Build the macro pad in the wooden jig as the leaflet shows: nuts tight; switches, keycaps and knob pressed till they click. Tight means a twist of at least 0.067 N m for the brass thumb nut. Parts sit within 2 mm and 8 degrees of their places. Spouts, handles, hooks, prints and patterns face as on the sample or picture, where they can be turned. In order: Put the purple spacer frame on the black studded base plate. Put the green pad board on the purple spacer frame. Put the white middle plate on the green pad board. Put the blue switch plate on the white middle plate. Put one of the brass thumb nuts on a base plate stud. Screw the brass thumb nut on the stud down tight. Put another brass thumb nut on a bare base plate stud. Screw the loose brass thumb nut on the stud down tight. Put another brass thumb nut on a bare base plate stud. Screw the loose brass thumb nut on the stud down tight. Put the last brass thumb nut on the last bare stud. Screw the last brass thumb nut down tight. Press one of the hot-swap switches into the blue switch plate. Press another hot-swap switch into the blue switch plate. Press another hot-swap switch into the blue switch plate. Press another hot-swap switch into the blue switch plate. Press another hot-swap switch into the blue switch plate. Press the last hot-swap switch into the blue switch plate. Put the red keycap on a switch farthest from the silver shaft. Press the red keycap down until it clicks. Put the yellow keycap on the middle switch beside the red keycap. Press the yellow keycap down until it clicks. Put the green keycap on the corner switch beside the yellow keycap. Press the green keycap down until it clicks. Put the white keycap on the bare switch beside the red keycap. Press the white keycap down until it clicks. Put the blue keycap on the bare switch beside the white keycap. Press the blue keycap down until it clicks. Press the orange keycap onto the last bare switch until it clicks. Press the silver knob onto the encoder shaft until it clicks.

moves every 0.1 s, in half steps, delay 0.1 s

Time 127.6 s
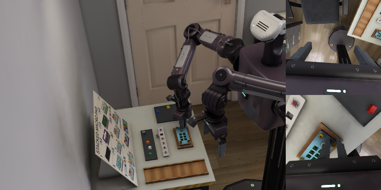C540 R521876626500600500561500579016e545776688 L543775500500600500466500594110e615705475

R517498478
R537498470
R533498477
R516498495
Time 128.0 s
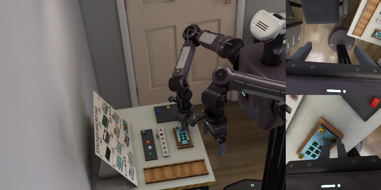C540 R525876622500600500561500579016e543777687 L543775501500600500467500594110e615705475

R497498510
R484500516500500500490
R488500511
hold
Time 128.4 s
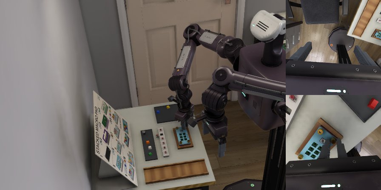C540 R524876624500600500561500579016e544776688 L543775500500600500466500594110e615705475

hold
hold
hold
R503498499500508500500
R503498499500542500500
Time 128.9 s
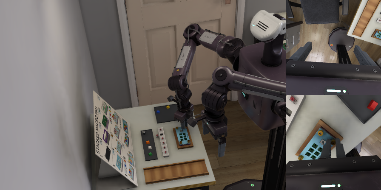C540 R523876624500600500561500579011e544776688 L543775500500600500466500594110e615705475

R503498499500578500500
R503498499500594500500e496498499
R503498499500598500500
R503498499500598500500
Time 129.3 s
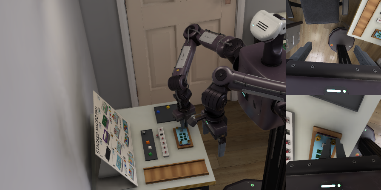C540 R524876624500600500592500540011e544776688 L543775500500600500466500594110e615705475

R501498498499596502500
R500498500499578502500
R500498500500554500500
R500498500500528500500
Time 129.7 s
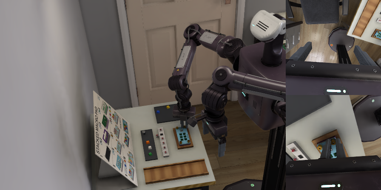C540 R524876624500600500596500473012e545776688 L543775500500600500466500594110e615705475

hold
R503498499
hold
hold
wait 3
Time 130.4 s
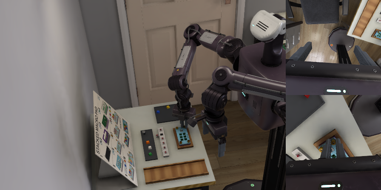C540 R523876624500600500592500462012e545777688 L543775500500600500466500594110e615705475

R504498499
hold
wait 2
R503498499500520500500
R503498499500536500500
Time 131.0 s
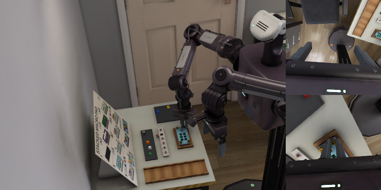C540 R524876624500600500592500462012e545776688 L543775500500600500466500594110e615705475

R503498499500526500500
hold
hold
R503498499500500500510
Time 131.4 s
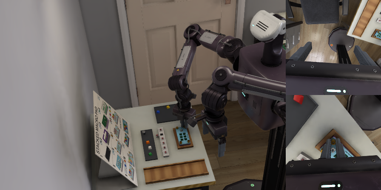C540 R524876624500600500584500446011e545777688 L543775500500600500466500594110e615705475

R503498499500500500506
hold
hold
hold
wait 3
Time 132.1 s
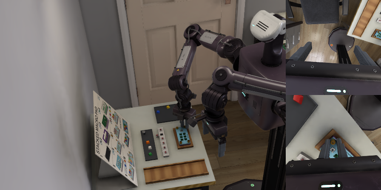C540 R524876624500600500584500446017e545777688 L543775500500600500466500594110e615705475

hold
R500482500
R497466497500496500503
R478456478500482500500
R456454459500468500500e456502467
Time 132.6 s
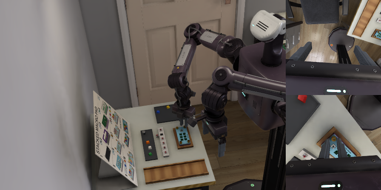C540 R523872623500600500586500449017e545776688 L543775500500600500466500594110e615705475

R433470441500452500500
R418490428500440500500e423512425
R415504425500438500500e420498414
R419510430499444502500e430482417
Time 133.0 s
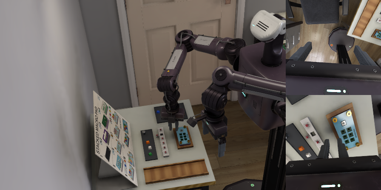C540 R507867609501600500599499486020e533777678 L543775500500600500466500594110e615705475

R444524453499460502500e454494435
R471536474501476503500e475510459
R492534491
R500522500
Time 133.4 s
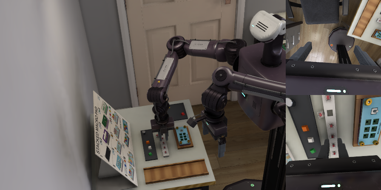C540 R495873600500600500599500513020e522776664 L543776500500600500466500594110e615705475

R502510501
R502502501500500500500
hold
hold
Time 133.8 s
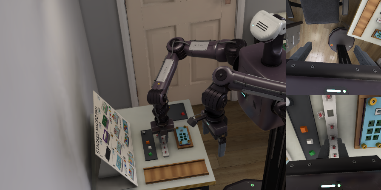C540 R495875600500600500599500512020e522778663 L543775500500600500466500594110e615705475

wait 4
R502500501
hold
hold
R502498501
hold
hold
R502502501
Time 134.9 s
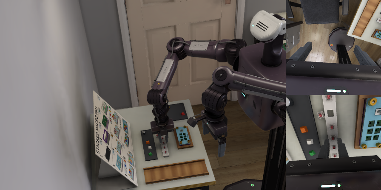C540 R495875600500600500599500512020e522778663 L543775500500600500466500594110e615705475

R501506503
R502508501
R502510501
R502508501
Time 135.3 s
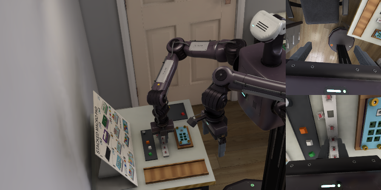C540 R495877600500600500599500512020e522778662 L543775500500600500466500594110e615705475

R502506501
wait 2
R503498499500500500480
hold
R502498501
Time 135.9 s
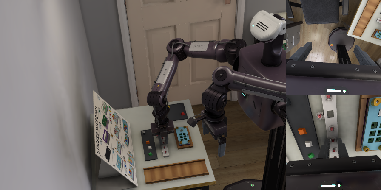C540 R495878600500600500599500512020e522779662 L543775500500600500466500594110e615705475

hold
hold
hold
hold
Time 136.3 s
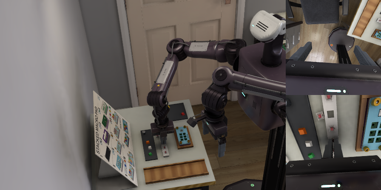C540 R495878600500600500599500512003e522779662 L543775500500600500466500594110e615705475

hold
R502484501
R506466500
R521444500
R543436503
